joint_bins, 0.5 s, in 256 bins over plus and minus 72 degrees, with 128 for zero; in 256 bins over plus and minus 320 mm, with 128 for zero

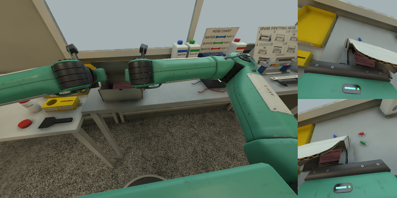R joints 97 24 -83 122 -136 101 94, 575 -23 126, 84 0 -55, -2 -100 -4, 4. L joints 97 47 -82 131 -135 90 86, 583 166 133, 85 1 -53, 4 -100 5, 3. Torso joints 477. Base. Head -8 44. Camera 135 -10 392, 71 -10 -70, -14 -99 0

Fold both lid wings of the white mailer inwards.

133 128 111 135 114 126 143 76 121 130 121 136 104 128 136 77 128 128 128 128 128 128
